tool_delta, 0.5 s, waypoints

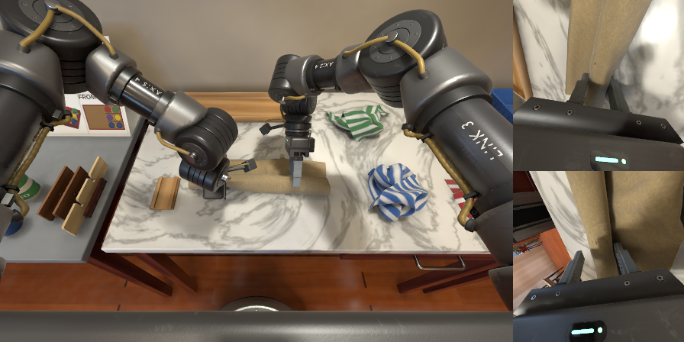R 104 536 357, -1 79 -61, 0 61 79, 55. L -96 542 356, 0 89 45, 0 45 -89, 35. Base. Head 0 54. Camera 1392, 0 81 58, 100 0 0

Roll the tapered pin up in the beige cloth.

R499495481470500500509 L500500500500500500497 B500500500 E501500
